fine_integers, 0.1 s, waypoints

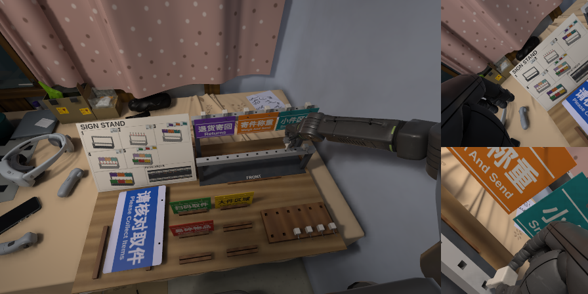R 600 -346 234, -1 -9 -100, 100 0 -1, 8, tips 13 25 104, 14 52 105, 6 37 53, -9 35 47, -18 35 43. L 267 385 582, 0 0 -100, -100 0 0, 81, tips 13 10 103, 18 -89 104, 3 -90 105, -11 -90 102, -24 -88 86. Base. Head -8 50. Camera 130 -10 821, 63 -9 -77, -14 -99 0
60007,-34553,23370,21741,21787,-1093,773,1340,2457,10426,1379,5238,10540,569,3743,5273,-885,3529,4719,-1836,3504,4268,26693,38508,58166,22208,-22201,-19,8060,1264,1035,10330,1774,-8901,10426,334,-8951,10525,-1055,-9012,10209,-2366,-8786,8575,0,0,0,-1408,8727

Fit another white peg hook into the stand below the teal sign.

60181,-34606,22807,21782,21781,-935,0,1468,3560,10123,1458,4242,10207,570,3745,5266,-809,3463,4787,-1805,3503,4262,26533,38422,58213,22213,-22211,-13,8060,1264,1035,10330,1774,-8901,10426,334,-8951,10525,-1055,-9012,10209,-2366,-8786,8575,80,49,2,-1349,8736
